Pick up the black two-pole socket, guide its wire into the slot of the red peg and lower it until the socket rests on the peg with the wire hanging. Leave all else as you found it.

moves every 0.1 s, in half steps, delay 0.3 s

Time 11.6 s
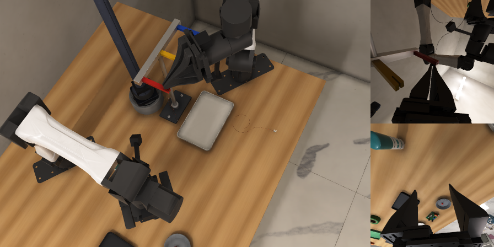C566 R452724301498600501597502524075 L471671345409505460540499408004

hold
hold
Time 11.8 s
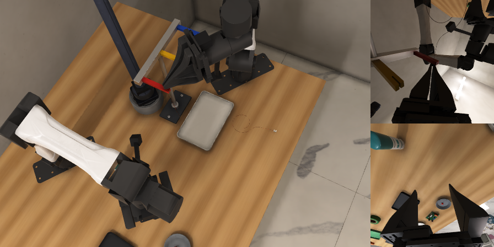C566 R452724301498600501597502524075 L471671345409505460540499408004

hold
L499508503
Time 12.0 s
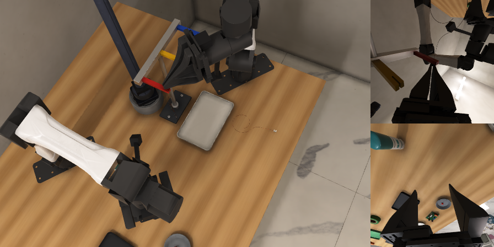C566 R452724301498600501597502524075 L471671345409505460540499408004

L499508503501502497500
hold
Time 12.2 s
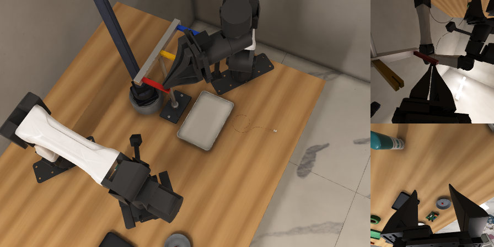C566 R452724301498600501597502524075 L471671345409505460540499408004

hold
L497508504504500498514
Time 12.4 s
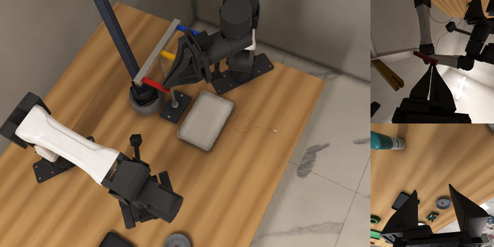C566 R452724301498600501597502524075 L471671345409505460540499408004

hold
hold
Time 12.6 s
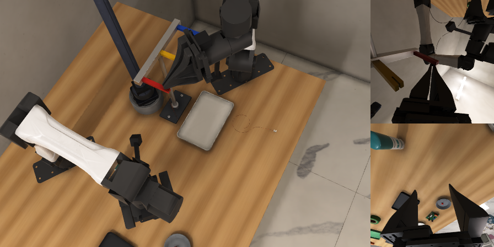C566 R452724301498600501597502524075 L471671345408505460540497408004

hold
L501506502
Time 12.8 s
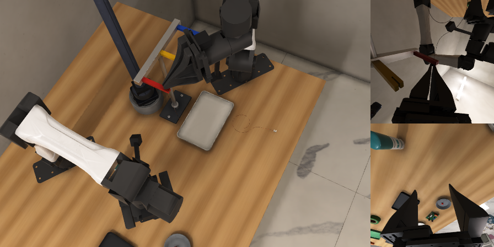C566 R452724301498600501597502524075 L470671345408505460540497408013

L509496504502500499500
L520484508499500498512
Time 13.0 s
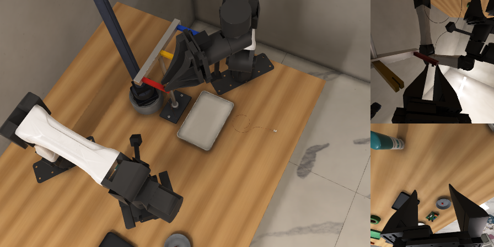C566 R452724301498600501597502524075 L470671345409506460540497408018

L539476513
L555468518501500497500
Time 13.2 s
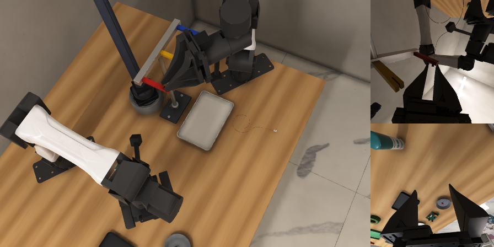C566 R452724301498600501597502524075 L470671345409506460540497408018

L561462526
L558458533498502501500
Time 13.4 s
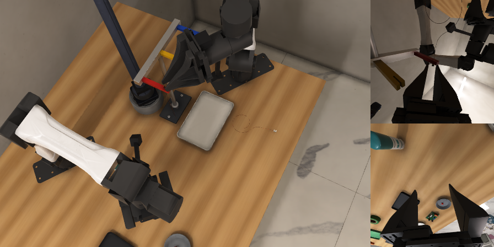C566 R452724301498600501597502524075 L472671345409506460540498408027

L546458532496502505500
L532462526495502507500
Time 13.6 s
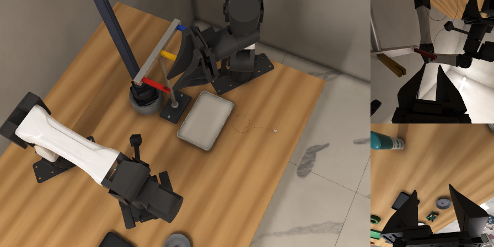C566 R452724301498600501597502524075 L476669346409507460540498409030

L517474516
L508484507
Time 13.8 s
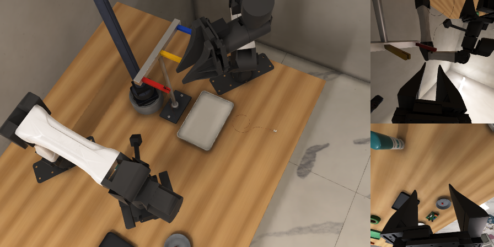C566 R452724301498600501597502524075 L481666348409508460540498409030

hold
hold
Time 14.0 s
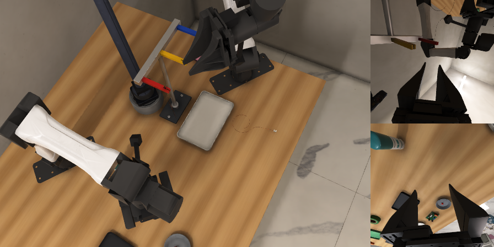C566 R452724301498600501597502524075 L485663351409506460540498408030

hold
hold
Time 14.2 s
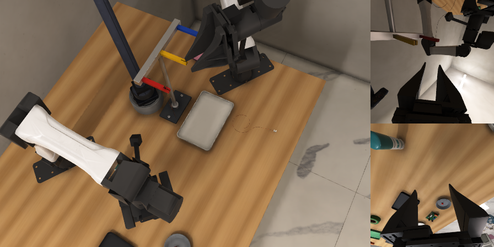C566 R452724301498600501597502524075 L485662352408505460540498408030

hold
hold
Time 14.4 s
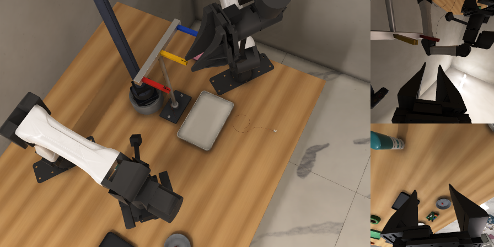C566 R452724301498600501597502524075 L486662352408505460540498408030

hold
hold
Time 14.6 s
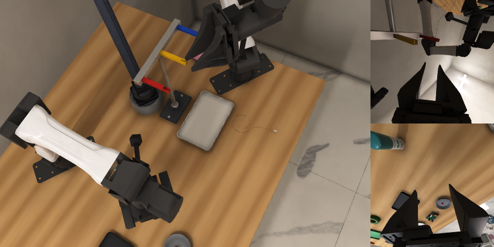C566 R452724301498600501597502524075 L486662352408505460540498408030

hold
hold
